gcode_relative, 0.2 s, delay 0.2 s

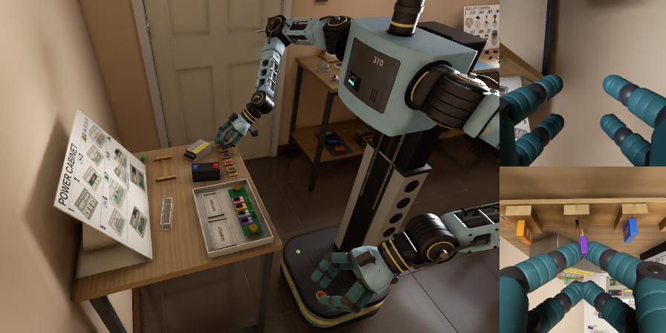R 470 -289 52, 74 -1 -67, 1 100 1, 0, tips 18 -6 129, 19 8 131, -19 5 130, -19 -5 130. L 423 410 152, 76 -13 -64, 17 98 0, 30, tips 19 23 131, 19 -23 131, -19 -24 131, -19 23 131. Base. Camera 678 656 733, -25 -73 -64, -95 31 2

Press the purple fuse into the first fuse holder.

T1 G91 G1 X5.3 Y55.9 Z8.0 A0.5 B-0.3 C0.1 S0.0
T2 G91 G1 X0.3 Y0.4 Z-0.3 A0.0 B0.0 C0.0 S30.2
